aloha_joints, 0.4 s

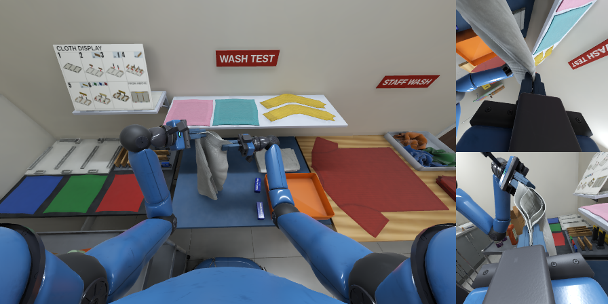R joints -2 27 79 101 -98 -71, 547 17 1206, -21 97 14, 98 22 -3, 9. L joints 6 23 137 48 -105 111, 532 101 1292, 59 -66 -47, 71 14 70, 7. Torso joints 766. Base. Head 0 50. Camera 108 0 1688, 64 0 -77, 0 -100 0
[0.099, 0.407, 2.383, 0.831, -1.834, 1.943, 0.07, -0.034, 0.472, 1.376, 1.758, -1.703, -1.241, 0.10, 0.766, 0.000, 0.000, 0.000, 0.000, 0.871]

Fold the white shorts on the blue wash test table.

[0.206, 0.415, 2.281, 1.073, -1.817, 2.085, 0.06, -0.025, 0.445, 1.588, 1.610, -1.669, -1.069, 0.06, 0.766, 0.000, 0.000, 0.000, 0.001, 0.871]
